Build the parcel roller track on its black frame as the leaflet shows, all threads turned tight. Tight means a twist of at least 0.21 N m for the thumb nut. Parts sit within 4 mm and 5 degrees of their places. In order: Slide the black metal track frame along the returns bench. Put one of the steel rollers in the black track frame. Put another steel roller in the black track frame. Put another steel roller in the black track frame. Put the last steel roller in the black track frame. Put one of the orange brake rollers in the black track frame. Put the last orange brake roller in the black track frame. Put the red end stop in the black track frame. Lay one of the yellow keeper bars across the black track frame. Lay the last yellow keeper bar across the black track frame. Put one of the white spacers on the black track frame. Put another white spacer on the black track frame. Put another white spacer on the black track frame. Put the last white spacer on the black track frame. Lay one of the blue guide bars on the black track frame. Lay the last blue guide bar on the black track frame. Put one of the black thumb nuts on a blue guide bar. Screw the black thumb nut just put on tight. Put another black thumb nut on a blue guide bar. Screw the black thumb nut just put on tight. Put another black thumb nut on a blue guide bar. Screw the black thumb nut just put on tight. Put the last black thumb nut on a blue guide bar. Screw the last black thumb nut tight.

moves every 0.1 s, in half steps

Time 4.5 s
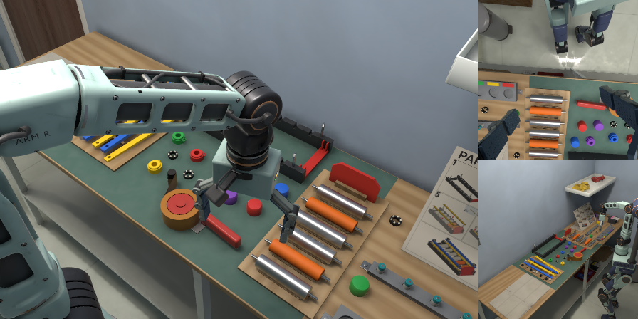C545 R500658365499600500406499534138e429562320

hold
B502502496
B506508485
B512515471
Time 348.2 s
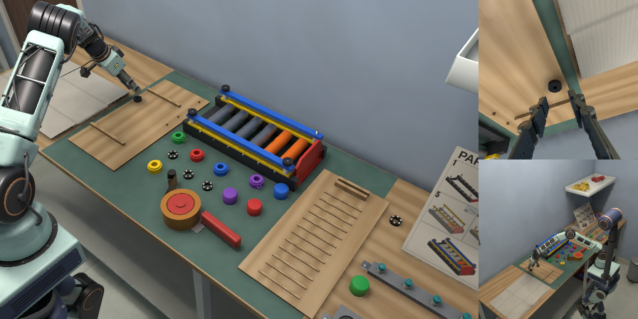C545 R410716558531590531430500572040e402610461

R500500500
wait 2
R498508496
R496516494
R496528492
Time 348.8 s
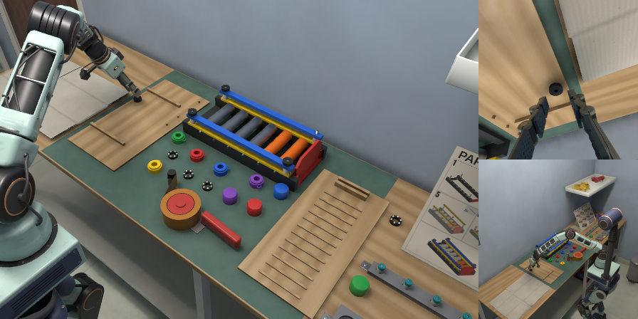C545 R410719557531590531430499572040e401610461

R498534494
R502532500
R506526504
R506520504
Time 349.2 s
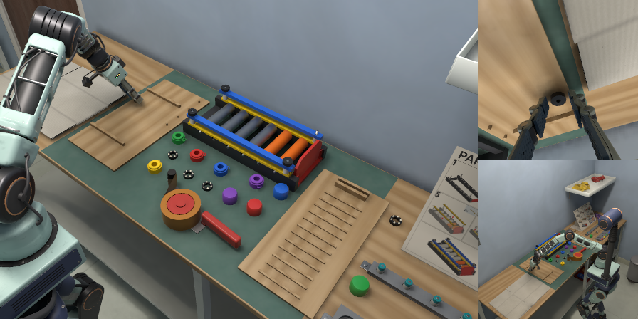C545 R410726557531590531430500572040e401613463

R504512504
hold
hold
R500500500500500500460
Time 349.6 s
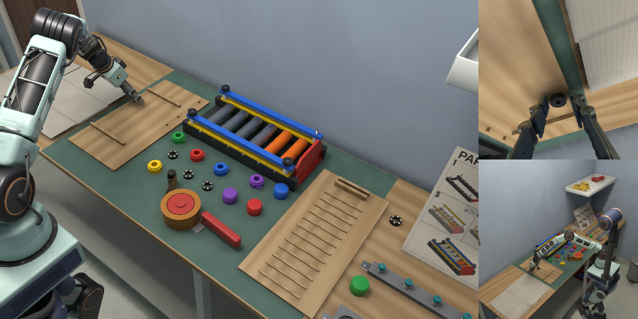C545 R411726557531590531430499572040e401615463

hold
hold
hold
hold
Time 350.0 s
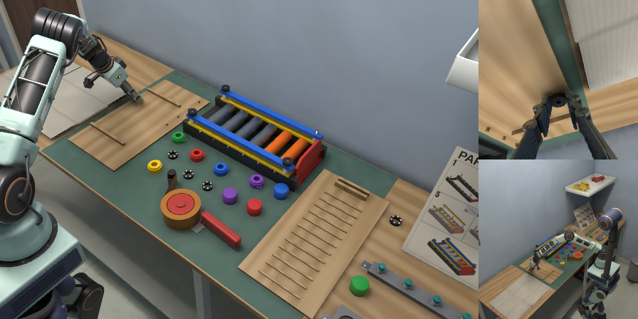C545 R411726557531590531430499572028e401615463

hold
hold
hold
R500492500
R502480500
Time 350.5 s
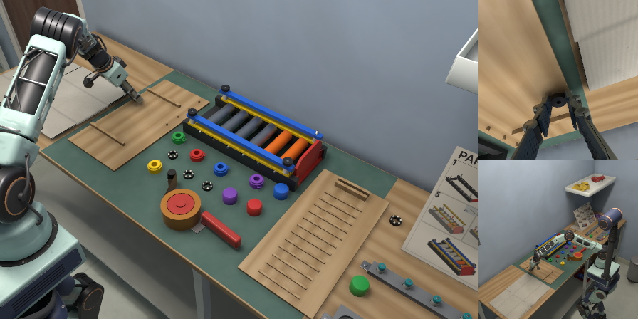C545 R411725557531590531430499572028e401614463

R512464496500498500500
R528456489500496500500
R552450484498492500500
R571450478498488502500
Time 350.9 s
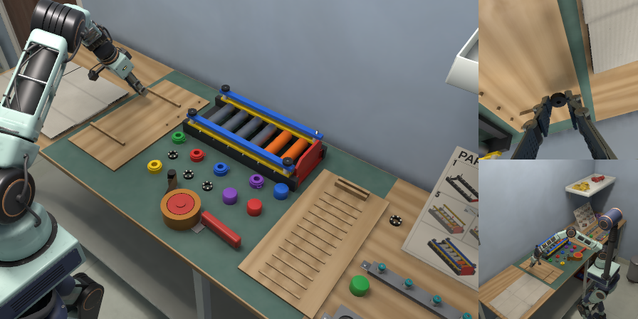C545 R419716555530590532427500568028e405608458

R583452473498488502500e567464454
R591454469498486500500
R595458469498486500500
R595462471498486502500
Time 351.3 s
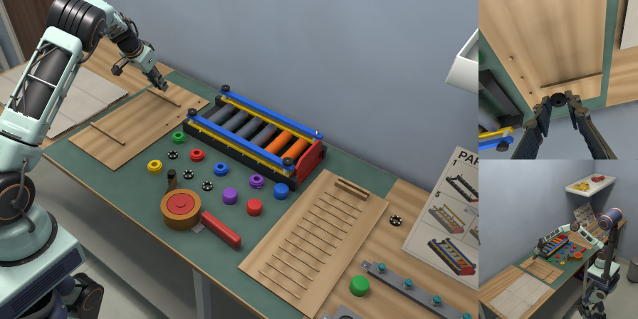C545 R438706548525590535420499560028e419601448

R597470469500486502500
R599478469500486500500
R601486467500484500500e567508452
R601490469500484500500e569518454
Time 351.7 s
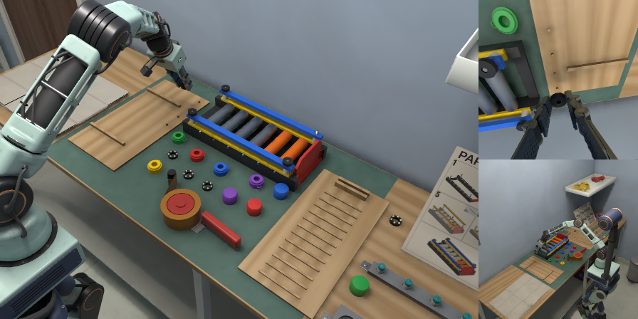C545 R460701541521590537414499551028e433600438

R605492467500486500500e567522454
R601492467500486500500
R601494467500486500500
R601494467500486500500
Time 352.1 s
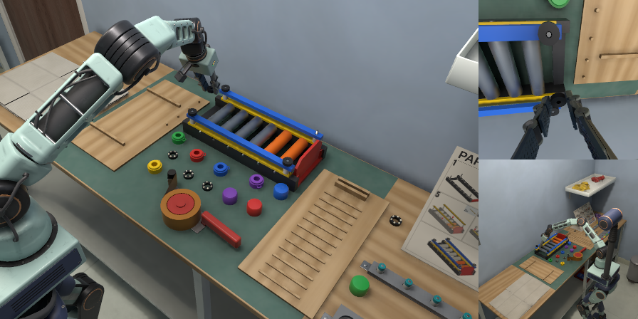C545 R482699534516590540409498541028e446605428

R601494467500486498500
R605498467502484498500
R603500467502484500500
R599500469502486500500e541560481
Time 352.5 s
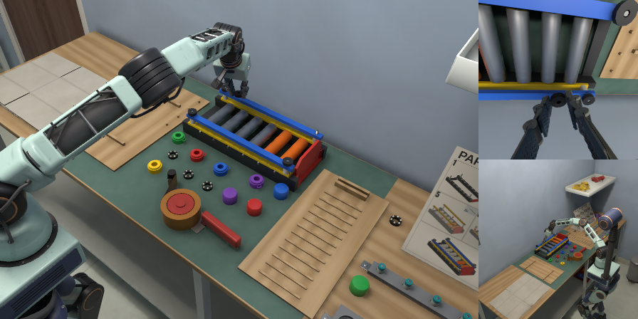C545 R505698527511590543405498530028e457615421

R591500471502488498500
R585502473502488498500
R561500482500492498500
R538500489500494498500
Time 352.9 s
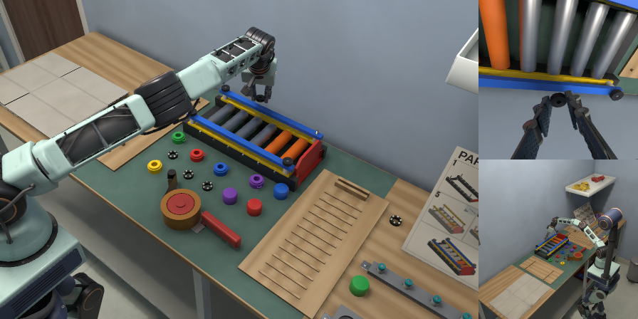C545 R521698522508589544403498523028e462627421

R516500496
hold
hold
hold
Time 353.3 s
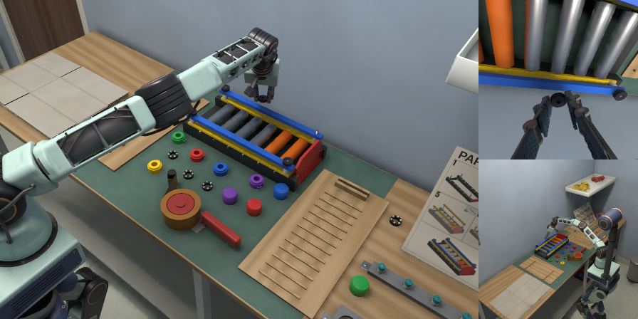C545 R522698521509589545402498522028e462628421

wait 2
B500497500
B500492500
B500486500
B500482500
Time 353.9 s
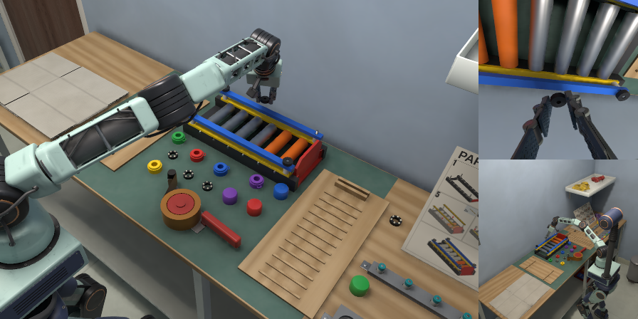C545 R524698519509589544402499522028e464628419

B499477500
B499473500
B500469501
B500467501
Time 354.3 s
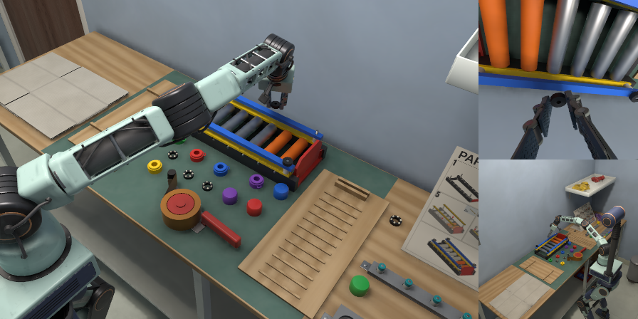C545 R533698512509589545402499522028e473628412

B499465500
B499464500
B500464500
B500465500
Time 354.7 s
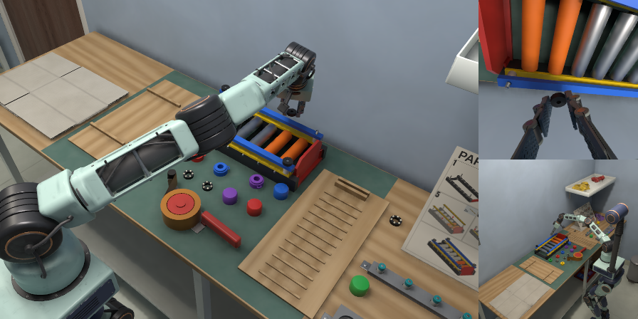C545 R545698502509589545402498522028e485628402

B499466500
B499468501
B500472501
B500475500
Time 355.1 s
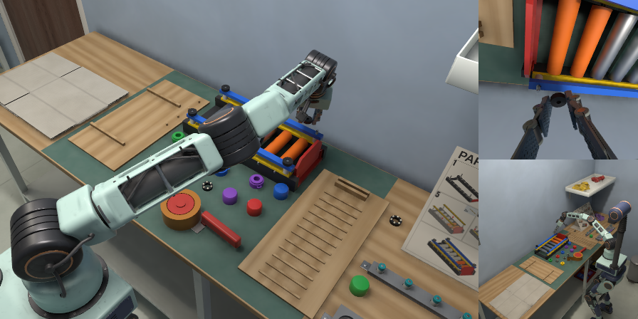C545 R555698493508589545402498522028e496628393

B500480500
B500484500
B500490500
B499495500
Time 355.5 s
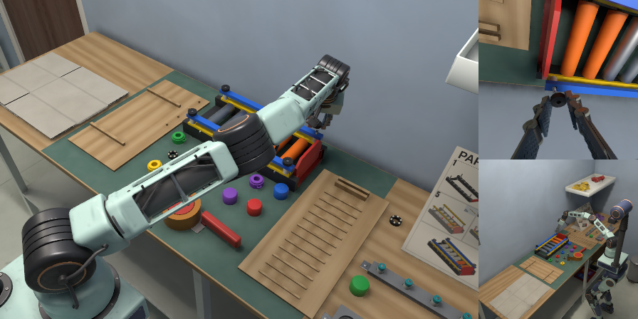C545 R561699489508589545402498522028e501628389

hold
hold
hold
hold
